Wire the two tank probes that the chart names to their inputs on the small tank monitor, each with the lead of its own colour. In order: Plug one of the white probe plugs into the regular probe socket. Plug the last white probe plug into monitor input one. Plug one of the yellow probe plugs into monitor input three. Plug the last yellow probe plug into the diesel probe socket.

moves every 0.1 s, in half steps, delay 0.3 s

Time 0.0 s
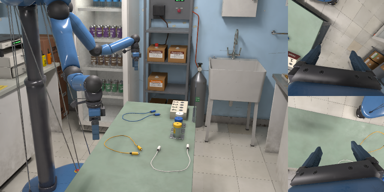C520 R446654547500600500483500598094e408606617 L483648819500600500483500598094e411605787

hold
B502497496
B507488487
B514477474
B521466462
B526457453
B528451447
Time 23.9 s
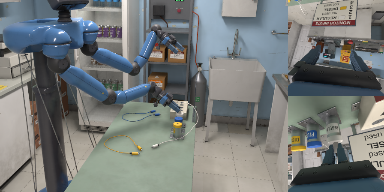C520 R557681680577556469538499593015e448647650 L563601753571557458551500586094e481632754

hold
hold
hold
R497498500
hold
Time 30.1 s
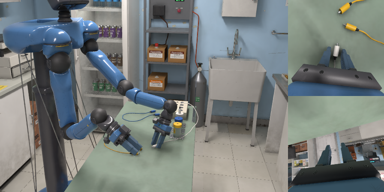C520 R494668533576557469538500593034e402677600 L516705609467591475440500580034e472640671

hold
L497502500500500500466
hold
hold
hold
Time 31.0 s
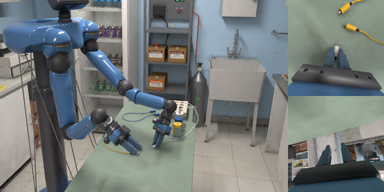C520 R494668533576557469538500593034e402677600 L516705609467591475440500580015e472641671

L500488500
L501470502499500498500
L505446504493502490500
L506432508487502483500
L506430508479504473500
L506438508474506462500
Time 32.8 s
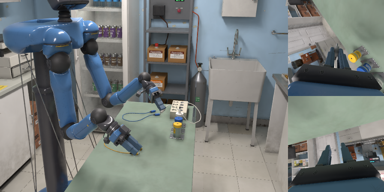C520 R494668533576557469538500593034e402677600 L529658638551556435500575566014e441673702

L537492620519486463500
L538498622522484466500
L537504623527482469500
L535508624529482472500
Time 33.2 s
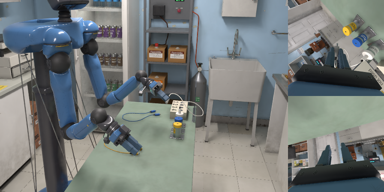C520 R494668533576557469538500593034e402677600 L537654664572544446516564575015e432676710

L535512622530482477500
L538516622531482478500
L543518621532482483500
L546522619530482487500
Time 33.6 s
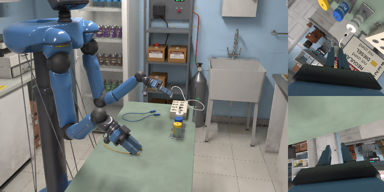C520 R494668533576557469538500593034e402677600 L545656692586536465518543588015e427677714

L549528613531482491500
L554532613532482498500
L557536610529484505500
L558542605526486511500
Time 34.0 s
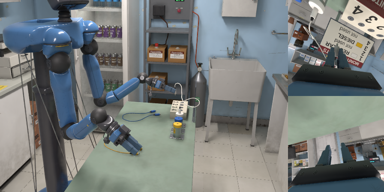C520 R494668533576557469538500593034e402677600 L555660718593532485509519598015e429676717

L552546591517488512500
L540550572507492510500
L527548548
L513538520
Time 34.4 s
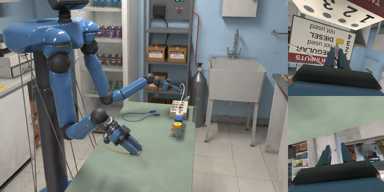C520 R494668533576557469538500593034e402677600 L567669741592539501499501600015e440674722

L504522505
L500510500
hold
hold
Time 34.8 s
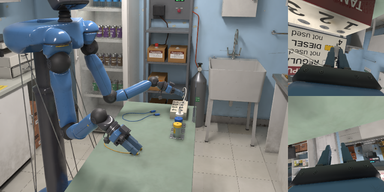C520 R494668533576557469538500593034e402677600 L570677747591541503497500600015e442673723

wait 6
L500498500
hold
hold
hold
L501510502
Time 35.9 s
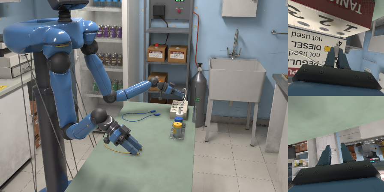C520 R494668533576557469538500593034e402677600 L570678747591541503497500600015e442673724

L501522504
L499528506
L498528504
L498522501
L498516501
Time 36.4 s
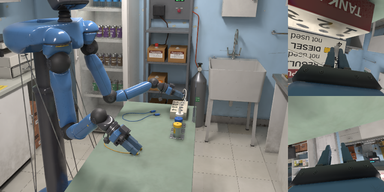C520 R494668533576557469538500593034e402677600 L571681748591541503497500600015e442673724

L498516501
L498518501500500503500
L497522500
L497530500499500506500
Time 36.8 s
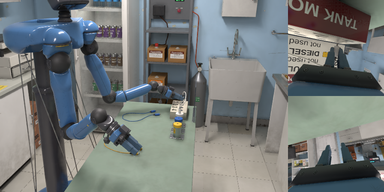C520 R494668533576557469538500593034e402677600 L570686748591541503497500600015e441673723

L497538500499500508500
L499542498
L499542498
L499542498
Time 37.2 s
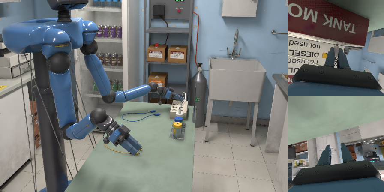C520 R493668533577556469538500593034e402677600 L570687748592540503497500600015e441673723

hold
hold
L499546498498502514500
L499550498
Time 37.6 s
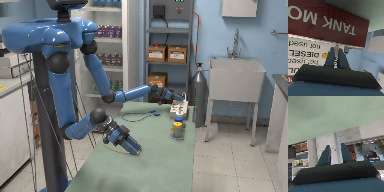C520 R493668533577556469538500593034e402677600 L570687748592539503497499600015e441673723

L497554500499500516500
L496558498
hold
hold
hold
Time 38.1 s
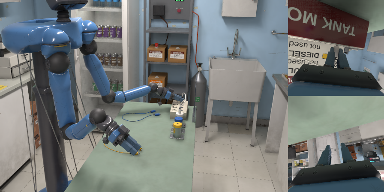C520 R493668533577556469538500593034e402677600 L570687748592539504497499600015e441673723

L499524498497502510500
L502502499498502504500
L502496499
hold
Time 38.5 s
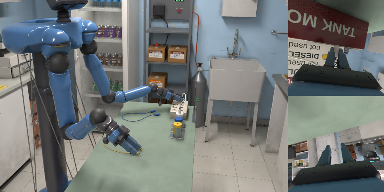C520 R493668533576556469538500593034e402677600 L570688748592539503497499600015e441673723

L500502500
L499508498498500501500
L499510498
L499510498500500503500
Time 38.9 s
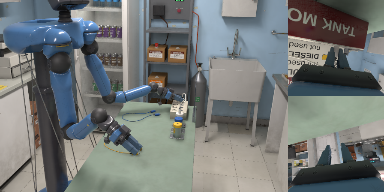C520 R494668533576557469538500593034e402677600 L570688748591541503497499600015e441673723

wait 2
L499504498498500501519
L500500500
L500500500500500500500
hold
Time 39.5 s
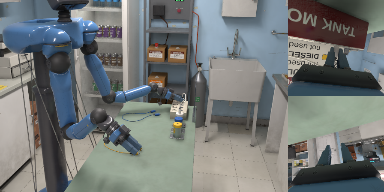C520 R494668533576557469538500593034e402677600 L570688748591541503497500600016e441673723

hold
L499498498
hold
hold
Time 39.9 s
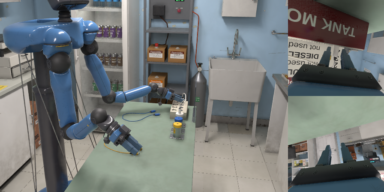C520 R494668533576557469538500593034e402677600 L570688748591540503497500600034e441673723

R487500503 L484496499
R472500506 L466492496
R450500511 L442490477
R436498512 L422488451504504499500
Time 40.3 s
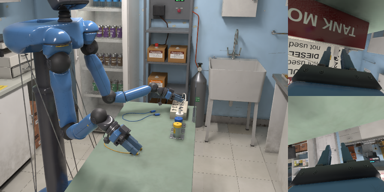C520 R492668534576557469538500593034e401677601 L568687748591541503497500600034e439674723

R445498510 L418492426517512499500
R464500505 L426496410531522501500
R484502502 L440500405541532504500
L448504406548538506500
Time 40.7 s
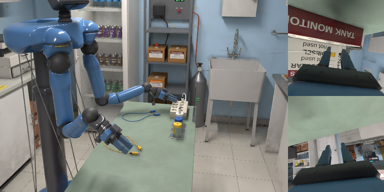C520 R481668536576556469538500593034e395678607 L554685738591540501501494600034e424677718

L450506402550542507500
L448504396549542508500
L448504396549542508500
L451504399550544507500
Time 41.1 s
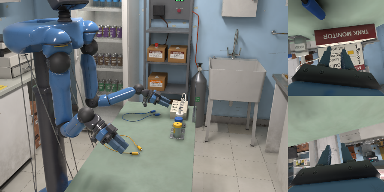C520 R479668536576557469538500593034e394678608 L541686717589545492528461588034e411678715

L452506401549544505500
L454504404548544503500
L455504408547546502500
L456504410547546499500
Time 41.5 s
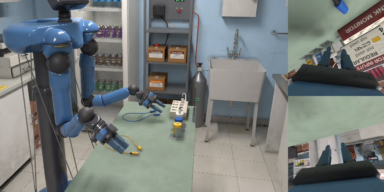C520 R479668536576557469538500593034e394678608 L530687694582555483554436554034e406678716

L455504408546546497500
L457504407546546498500
L458504409545546496500
L456504410544546494500
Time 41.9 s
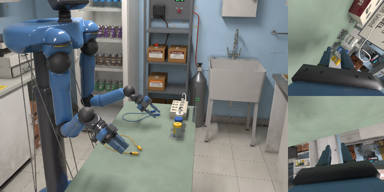C520 R479668536576557469538500593034e394678608 L519688674576562478564424507034e406678718

L454504407545546493500
L453504405545546493500
L453502403544546492500
L450504399544544492500
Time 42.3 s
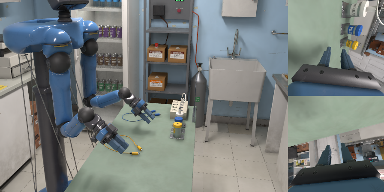C520 R479668536576557469538500593034e394678608 L509689654570567475555427458034e411678717

L450504395545544490500
L448504393545544490500
L448504396547542492500
L453504410542536493500
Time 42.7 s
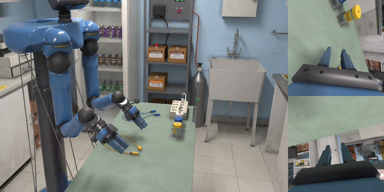C520 R479668536576557469538500593034e394678608 L499690631567571476529446421034e418677707

L474502449525522496500
L493500485
hold
hold
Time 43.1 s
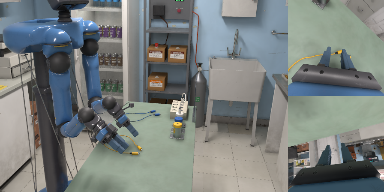C520 R479668536576557469538500593034e394678608 L489690613565573481504472404034e422675693

hold
hold
hold
hold
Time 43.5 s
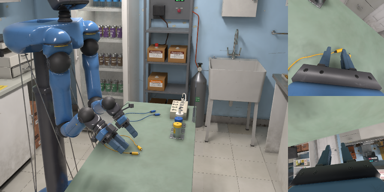C520 R479668536576557469538500593034e394678608 L489690613565574480504472404034e422675693

L519508495508498507500
L537518486514498515500
L533518467517504519500
L515516453519510521500
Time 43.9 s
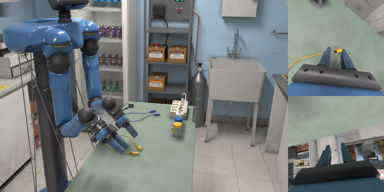C520 R479668536576557469538500593034e394678608 L491691612563575483505474404034e423674691

L497508444519514521500
L482502441519518521500
L473496442516518521500
L473494448515518519500
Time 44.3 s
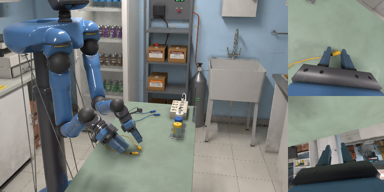C520 R480668536576557469538500593034e394678608 L495695603550586491501488401034e432668677

L477494460511514514500
L482494473506510511500
L490496487502506506500
L496496495
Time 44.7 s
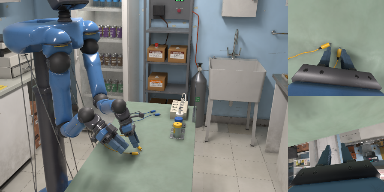C520 R479668536576557469538500593034e394678608 L490694592537593495490499401034e436659665

hold
hold
hold
hold
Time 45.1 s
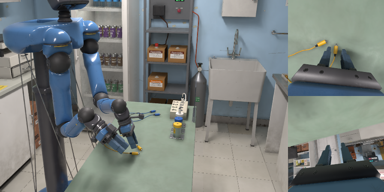C520 R479668536576557469538500593034e394678608 L488693590534594495487500401034e436658663

hold
L498510501500498500500
L498520501
L499532498500494500500
L499540498501492502500
L499538498500494500500
L498530501
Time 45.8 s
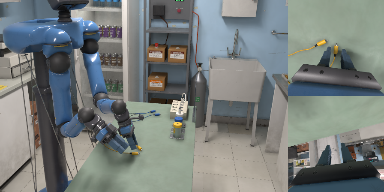C520 R479668536576557469538500593034e394678608 L488698590534594496490500401034e436658663

L498520501500500500500
L500512500
L500506500
L500504500
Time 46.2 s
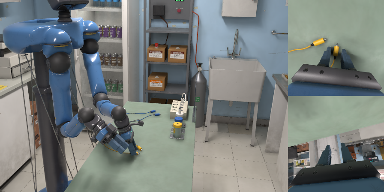C520 R479668536576557469538500593034e394678608 L488704590534594498492500400034e436659664

hold
hold
L500504500500500500467
hold
hold
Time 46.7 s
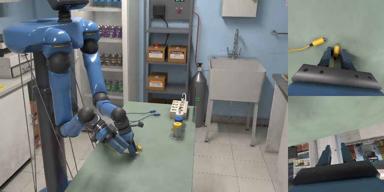C520 R479668536576557469538500593034e394678608 L488705590534594497492500400033e436659664

hold
hold
hold
hold
hold
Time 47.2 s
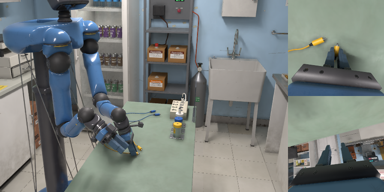C520 R479668536576557469538500593034e394678608 L488705589534594497492500400014e436659664

L500488503
L500472507
L504450528492498499500
L509440554480494497500
L513450573465486494500
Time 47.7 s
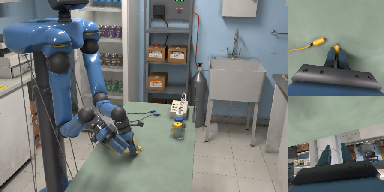C520 R479668536576557469538500593034e394678608 L488702590534594497492500400014e436659664

L517464585452478494500
L519474591448472497500
L522480594450466503500
L525484605458464507500
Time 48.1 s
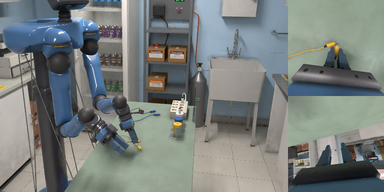C520 R479668536576557469538500593034e394678608 L490691605539589477501475403014e431670682

L525486615463462511500
L526486619465460514500
L527486621467458516500
L529486619465454517500
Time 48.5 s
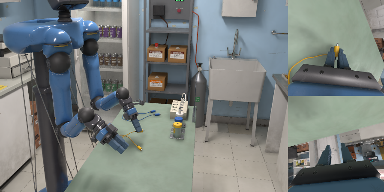C520 R479668536576557469538500593034e394678608 L496687628543580459528445421014e422677705

L527486618464452515500
L526486613464452515500
L525488612464450515500
L526490609464450512500
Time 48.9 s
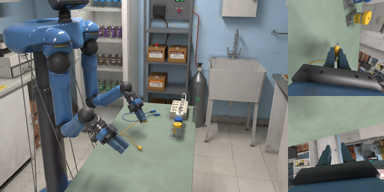C520 R479668536576557469538500593034e394678608 L502684654549574453557433453014e411678716

L526488606464450512500
L524488607463450511500
L526488606462450509500
L527488608459450506500
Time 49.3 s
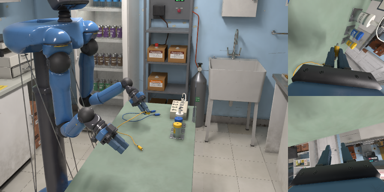C520 R479668536576557469538500593034e394678608 L507681679559566453574433499014e401677717

L530488611460452503500
L538486612460454500500
L550484611459456499500
L571482599459464499500
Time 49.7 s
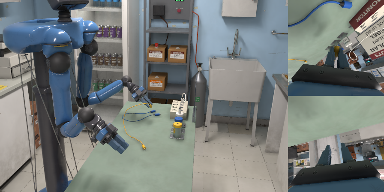C520 R479668536576557469538500593034e394678608 L513678703572555459569444546014e398677712

L590480585458476497500
L607478551456488498500
L617478521455498504500
L620482496456506511500
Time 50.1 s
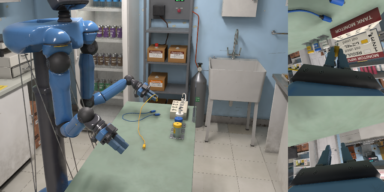C520 R479668536576557469538500593034e394678608 L527674725583542463552464577014e411678714

L618486480461510515500
L604498478477508513500
L584512481490504507500
L549522485
